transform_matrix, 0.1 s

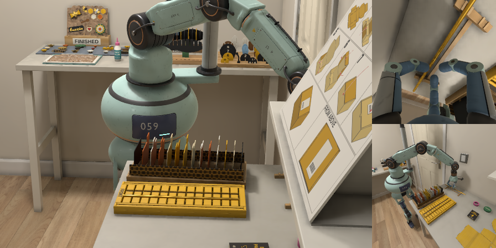R 538 333 36, 0 0 -100, -15 -99 0, 22, tips 0 -19 132, 17 10 132, -16 10 133. Base. Camera 1928 -191 689, -93 15 -33, 15 99 1
matrix: 0.989 -0.150 -0.003 0.538 -0.150 -0.989 -0.004 0.333 -0.002 0.005 -1.000 0.036; gripper: 0.022; thumb: 0.000 -0.019 0.132; index: 0.017 0.010 0.132; middle: -0.016 0.010 0.133
base: 0.000 0.000 0.000

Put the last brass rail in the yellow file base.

matrix: 0.989 -0.146 -0.003 0.538 -0.146 -0.989 -0.004 0.333 -0.002 0.005 -1.000 0.032; gripper: 0.023; middle: -0.017 0.009 0.133
